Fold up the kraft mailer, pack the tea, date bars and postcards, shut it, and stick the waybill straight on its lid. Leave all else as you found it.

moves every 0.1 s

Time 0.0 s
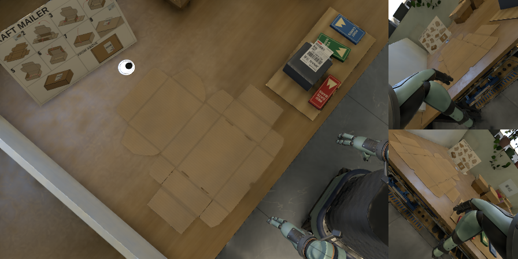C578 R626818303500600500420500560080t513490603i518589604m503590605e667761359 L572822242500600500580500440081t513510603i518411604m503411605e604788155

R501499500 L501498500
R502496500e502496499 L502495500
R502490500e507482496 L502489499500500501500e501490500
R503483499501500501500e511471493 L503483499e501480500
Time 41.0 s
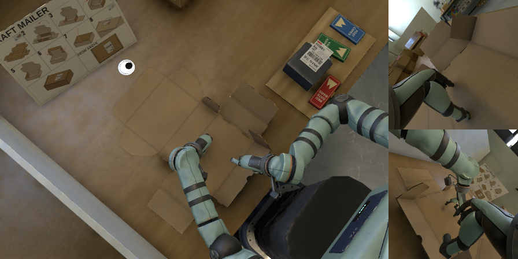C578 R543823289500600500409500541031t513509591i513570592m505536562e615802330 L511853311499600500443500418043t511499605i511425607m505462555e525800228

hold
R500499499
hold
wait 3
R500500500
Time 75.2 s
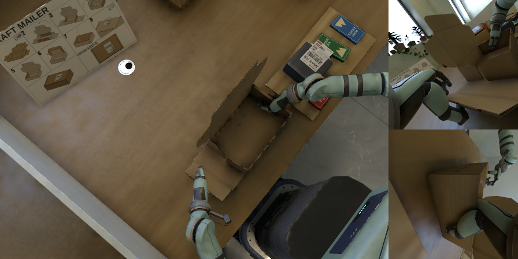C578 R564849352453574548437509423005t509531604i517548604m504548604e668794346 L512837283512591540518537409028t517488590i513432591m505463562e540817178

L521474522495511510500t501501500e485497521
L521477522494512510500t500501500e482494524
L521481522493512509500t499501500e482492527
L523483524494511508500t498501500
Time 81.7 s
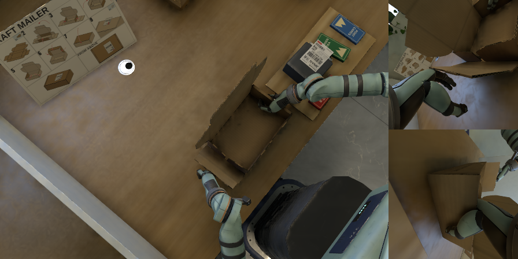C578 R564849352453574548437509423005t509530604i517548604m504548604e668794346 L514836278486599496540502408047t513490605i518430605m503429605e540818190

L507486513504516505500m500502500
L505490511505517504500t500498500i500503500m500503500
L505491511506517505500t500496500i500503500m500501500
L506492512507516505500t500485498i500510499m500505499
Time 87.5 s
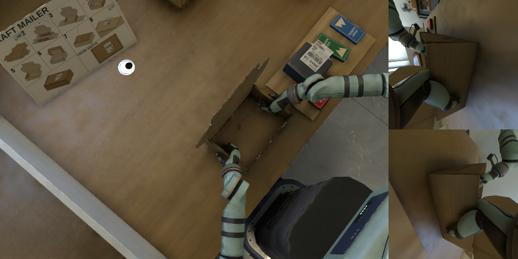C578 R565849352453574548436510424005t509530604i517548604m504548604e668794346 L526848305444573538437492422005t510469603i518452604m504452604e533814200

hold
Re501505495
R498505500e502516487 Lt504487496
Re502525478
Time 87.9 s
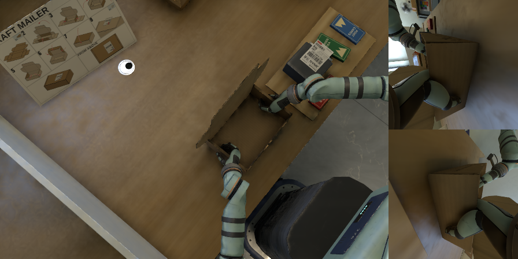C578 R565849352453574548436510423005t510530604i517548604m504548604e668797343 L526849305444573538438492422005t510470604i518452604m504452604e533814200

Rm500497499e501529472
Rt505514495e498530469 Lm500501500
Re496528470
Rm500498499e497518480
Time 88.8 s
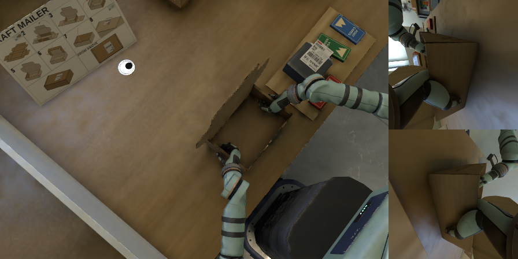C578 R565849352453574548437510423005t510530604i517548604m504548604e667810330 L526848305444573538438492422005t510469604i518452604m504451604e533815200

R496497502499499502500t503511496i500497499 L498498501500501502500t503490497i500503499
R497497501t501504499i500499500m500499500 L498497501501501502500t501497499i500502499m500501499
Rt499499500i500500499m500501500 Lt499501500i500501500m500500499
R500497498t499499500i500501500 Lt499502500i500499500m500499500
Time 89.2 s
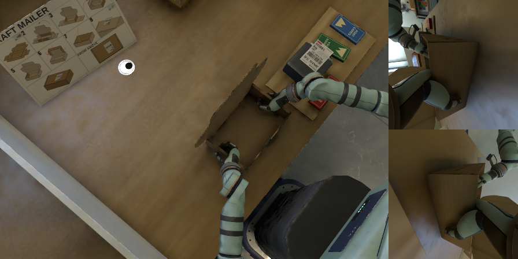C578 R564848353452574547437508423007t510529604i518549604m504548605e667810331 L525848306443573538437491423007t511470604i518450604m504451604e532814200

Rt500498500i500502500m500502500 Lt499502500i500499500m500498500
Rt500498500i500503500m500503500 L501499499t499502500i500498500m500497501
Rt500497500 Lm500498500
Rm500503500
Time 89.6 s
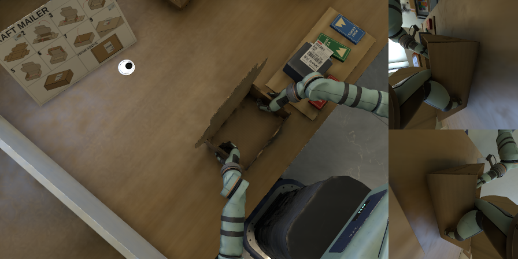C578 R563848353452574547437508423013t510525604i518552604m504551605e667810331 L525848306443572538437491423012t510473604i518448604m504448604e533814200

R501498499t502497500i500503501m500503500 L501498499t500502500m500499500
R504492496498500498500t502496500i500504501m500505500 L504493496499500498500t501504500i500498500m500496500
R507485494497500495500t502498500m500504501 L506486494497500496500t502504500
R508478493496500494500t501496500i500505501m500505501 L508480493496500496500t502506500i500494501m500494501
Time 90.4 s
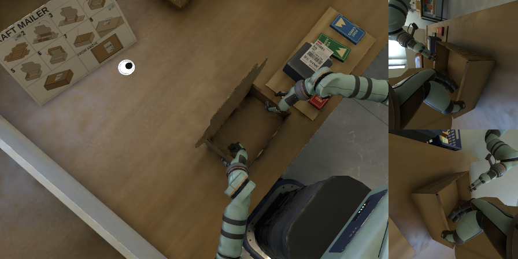C578 R570833348460582541437508423029t513518604i518561605m504560605e671802338 L531834301450581531437491423030t513482604i518440605m503440605e529812201

R512486494498499498500t500498500i500502500m500502500 L504483493498498494500t500502500i500498500m500499500
R514488496498499498500t500493500i500506500m500507500 L502485492498496493500t500506500i500494500m500494500
R515489497t500498500i500501500m500502500 L500486491499494492500t500502500i500498500m500498500
R516489499498499499500t500493500i500506500m500506500 L499487490500493492500t500506500i500494500m500494500
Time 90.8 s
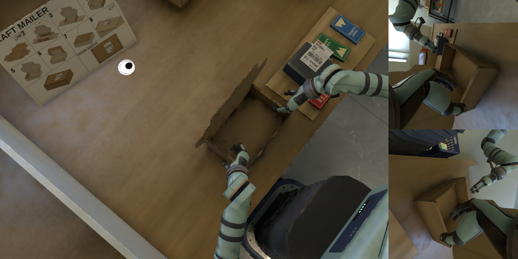C578 R576829346462584538438507422039t512513604i518565605m504566606e676798340 L532828298458587526442496419039t512486604i518435605m503435605e527810200

R517490500t500498500i500502500m500501500 L498487489501492492500t500502500i500498500m500498500
R519490501499499499500t500493500i500507500m500506500 L497486489501492493500t500506500i500494500m500494500e502503494
R520491503499498499500t500498500i500502500m500502500 L495486490501491495500t500502500i500498500m500498500
R521492505498498500500t500494500i500506500m500507500 L494486490501490497500t500506500i500494500m500494500
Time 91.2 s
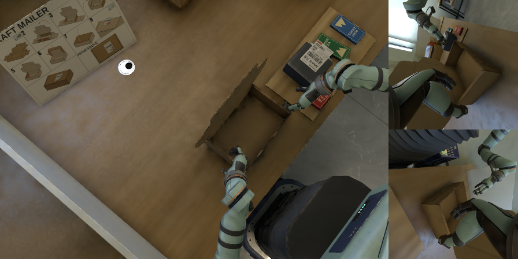C578 R584825347462585536440507420049t512508605i518571605m504570606e684792341 L530823293463590523452503413048t512491604i518430605m503430605e528811198

R522491506498498500500t500498500i500502500m500502500 L493485490501489499500t500502500i500498500m500498500
R526491510498498499500t500493500i500507500m500507500e519487496 L491483489502488500500t500506500i500494500m500494500
R529492514498498499500t500493500i500506500m500506500 L490482488501487500500t500503500i500498500m500498500
R532494523498497499500 L489483487500487500500t500506500i500494500m500494500
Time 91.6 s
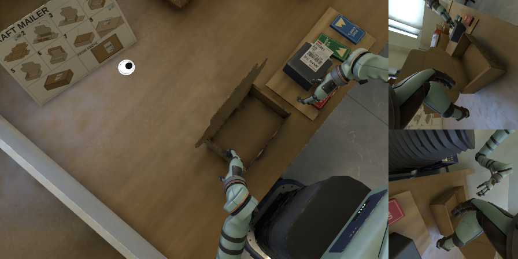C578 R595822352461587532442504418062t512502605i518577606m504577606e693785339 L526816289461590518468505405058t512495605i518425605m503425605e527811196

R535496532497497499500 L489485488500487500500
R531497539497498499500i500501500 L493490493500492500500
R527498545498498498500 L498496497
R525499547499498498500
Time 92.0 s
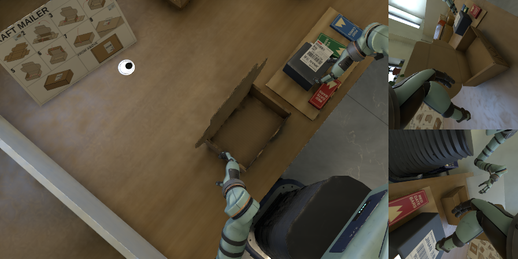C578 R610821372461589526447501415067t512499605i518579606m504579606e697779339 L523812286459590513480505402066t512499605i518421605m503421605e527810196

R525499547499499499500
R527499545499499498500
R530500542499499498500
R534508534499499498500
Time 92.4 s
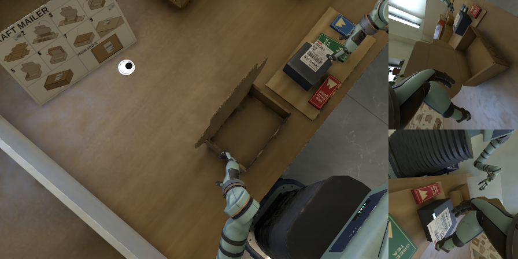C578 R623822391462590522449499414067t512499605i518579606m504579606e692776344 L523812286459590513480505402066t512499605i518421605m503421605e527810196

R536516525
R530517516500500499500
R522514508
R513508503500500498500
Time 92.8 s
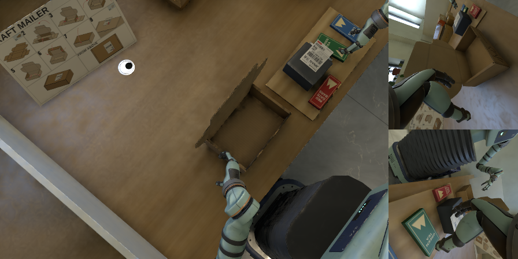C578 R635829398462590521449499414067t512499605i518579606m504579606e690778345 L523812286459590513480505402066t512499605i518421605m503421605e527810196

R506503501
hold
hold
hold
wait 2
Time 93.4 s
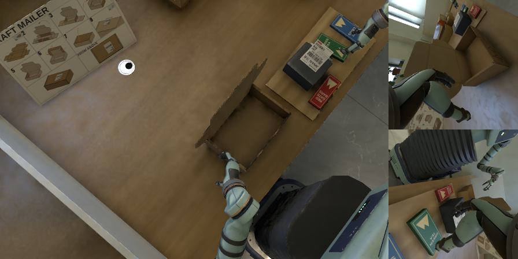C578 R636829398463591521449499414067t512499605i518579606m504579606e689778345 L523812286459590513480505402066t512499605i518421605m503421605e527810196

R501497498 L500498498
hold
hold
hold
R500510498
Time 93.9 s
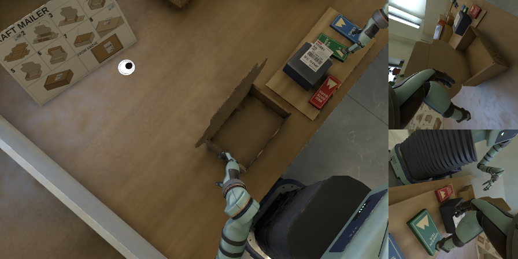C578 R636829398463591521449499414067t512499605i518579606m504579606e690777345 L523812285459590513480505402066t512499605i518421605m503421605e527810196

R500522498
R497528499500501500500
R494529500
R490525502
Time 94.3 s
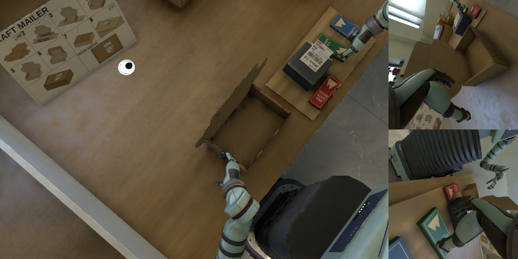C578 R634842398463591521449499414067t512499605i518579606m504579606e684784345 L523812285459590513480505402066t512499605i518421605m503421605e527810196

R488519504 L500499498
R490515503
R493512502
R496507500
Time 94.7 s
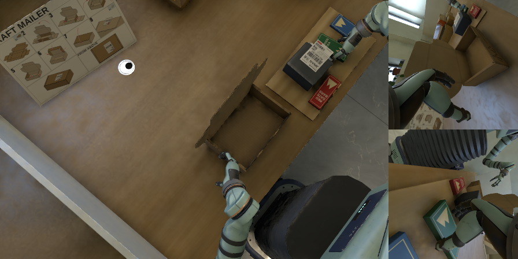C578 R630849400463591521449499414067t512499605i518579606m504579606e676789347 L523812285459590513480505402066t512499605i518421605m503421605e527810196

R499501499
hold
Rt501502500i500498500m500498500
Rt501508500i500492500m500492500
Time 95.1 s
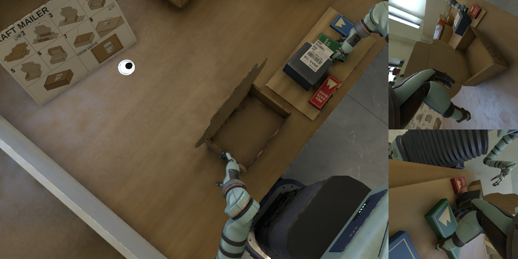C578 R630850400463591521448499414065t513500605i518579605m504578606e675789347 L523812285459590513480505402066t512499605i518421605m503421605e527810196

Rt500512500i500489500m500488500
Rt500511500i500489500m500489500
Rt499500500i500496500m500498500
Rt500505500i500498500m500498499
Rt501520498i500489499m500493498
Rt502533493i500480497m500489497
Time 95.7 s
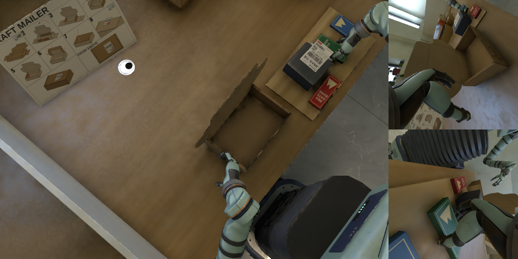C578 R630850400463591521448499414051t513507605i517571605m504571605e676789347 L523812285459590513480505402066t512499605i518421605m503421605e527810196

R501497499t503536491i500477496m500487497
R503489500t503536490i500476495m500485496
R507480502
R514473505
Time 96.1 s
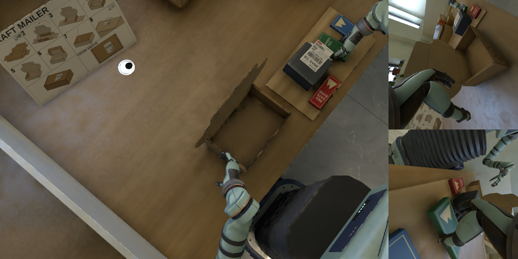C578 R631846401464591521448499414048t513509605i518570605m503570605e678787347 L523812285459590513480505402066t512499605i518421605m503421605e527810196

R518468507500501501500t502535491i499477496m500485497
R513459504500503501500t501533492i499479497m500486498
R504453499500504500500t501530493i500481497m500488498
R492457487500504500500t501527495i500483498m501489498
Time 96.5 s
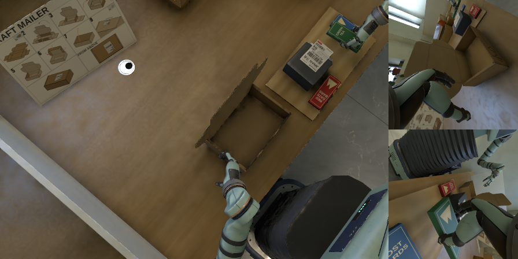C578 R636830403464590523445499417049t513509605i517570605m503570605e686779347 L523812285459590513480505402066t512499605i518421605m503421605e527810196

R480465475500503500500t501525495i500484498
R471478466500502501500t500523496i500485498m500490498e518491491
R465490462499502501500i500486498
R462495461t500525495i500484498m500489498
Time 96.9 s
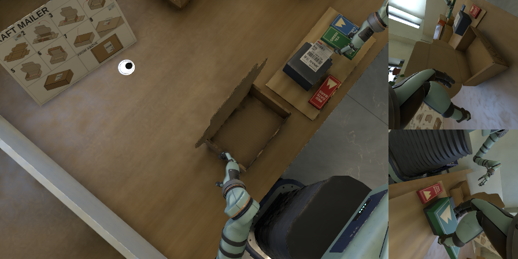C578 R625820390466591525441500419049t513508605i518570605m503570605e695774343 L523812285459590513480505402066t512499605i518421605m503421605e527810195

R461498462500501501500t501529495i500482498m500488498
R460499464500501501500t502530493i500481497
R460499464499501501500t502532493i499480497m500487497
R459499464
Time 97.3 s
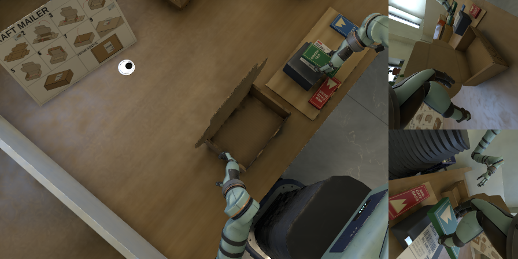C578 R610820376466591525440500420049t513508604i518570605m503570606e693777342 L523812285459590513480505402066t512499605i518421605m503421605e527810196

R458499464
R458499465500501501500
R458499465
R459498464
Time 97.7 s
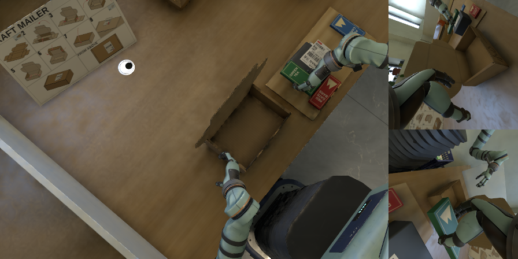C578 R591821361467591526439500421049t513508605i517569605m503569605e685782346 L523812285459590513480505402066t512499605i518421605m503421605e527810196

R460499463
R461502463500501501500
R461505462e465524500
R462509462e463527496
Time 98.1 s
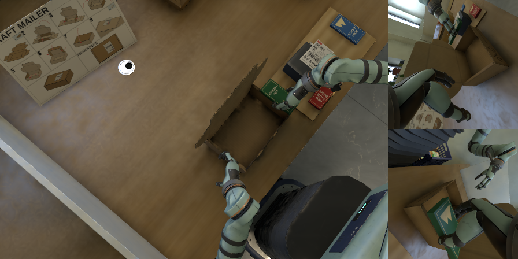C578 R574822346467591526438500422049t513508605i517569605m503569605e671789348 L523812285459590513480505402066t512499605i518421605m503421605e527810196

R463512463t502531493i500481497e462526493
R464515464500501501500
R466516467
R473514474
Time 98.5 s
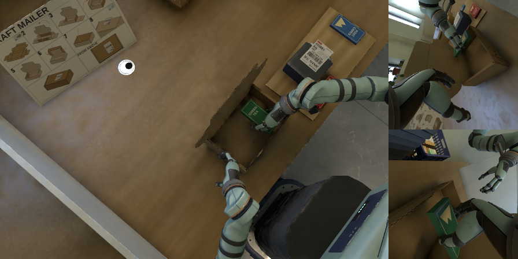C578 R557830329467591526437499422049t513508604i517569605m503569605e655800344 L523812285459590513480505402066t512499605i518421605m503421605e527810196

R481511482
R489506489
R495502495
hold
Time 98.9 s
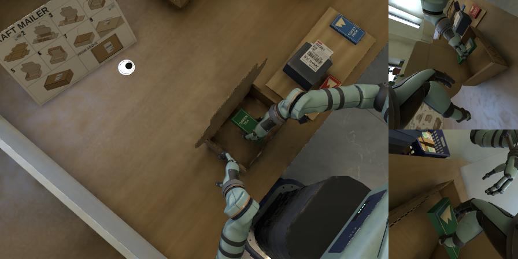C578 R551834324467591526437499422049t513508604i517569605m503569605e649803341 L523812285459590513480505402066t512499605i518421605m503421605e527810196

Rt501530494i500482497m501488498
hold
R500498498
hold
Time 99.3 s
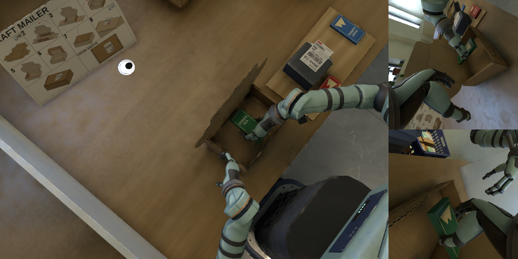C578 R551834323466590526437499422049t512508605i518569605m504570606e649803341 L523812285459590513480505402066t512499605i518421605m503421605e527810196

R501500499
R501509500t502529494i499483497
R501519500
R500525500e501511488
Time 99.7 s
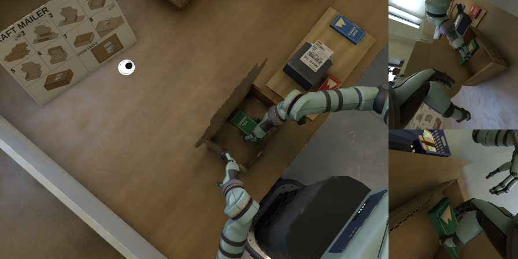C578 R551839324466590526437499422049t512508604i517569605m504570606e650805339 L523812285459590513480505402066t512499605i518421605m503421605e527810196

R500527500e501512487
R501522499
R501515499
R501511499
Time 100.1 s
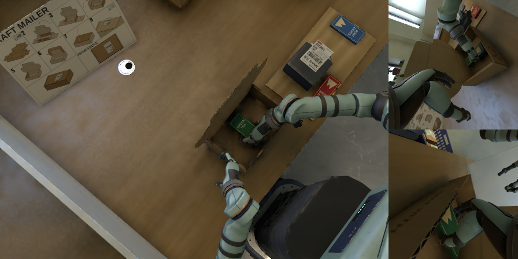C578 R550849324466590526437499422049t512508604i517569605m504570606e650809335 L523812285459590513480505402066t512499605i518421605m503421605e527810196

R501509499t502522497i500487499m500491499
R501504499t501507500i500496500m500497500
Rt500499500i500501500m500501500
Ri500501500m500501500
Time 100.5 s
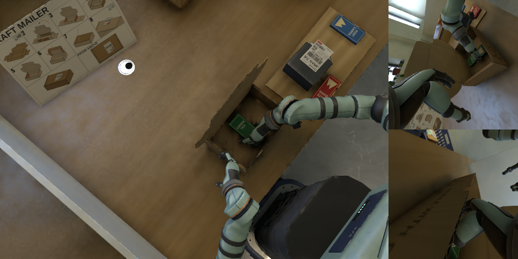C578 R551852324466590526437499422051t513506605i517570605m504570606e651810334 L523812285459590513480505402066t512499605i518421605m503421605e527810196

Rt500499500i500502500m500502500
Rt500498500i500502500m500502500
Rt500494500i500505500m500505500
Rt500494500i500507500m500507500
Rt500496500i500504500m500505500
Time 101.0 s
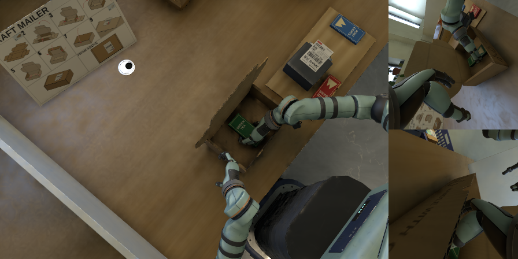C578 R551852324466590526437499422065t512500605i518577605m504577606e651810334 L523812285459590513480505402066t512499605i518421605m503421605e527810196

Rt500499500m500502499
R500497499t500501500
R500485499
R501470501
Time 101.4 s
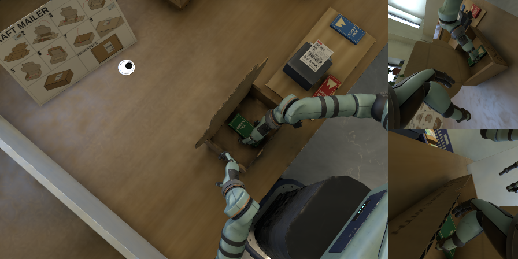C578 R551847324466590526437499422065t512500605i518578605m504578605e650809335 L523812285459590513480505402066t512499605i518421605m503421605e527810196

R502459506
R504455512e499481519
R511461521e508480519
R519470529499503500500t500498500i500503500m500502500e518480517
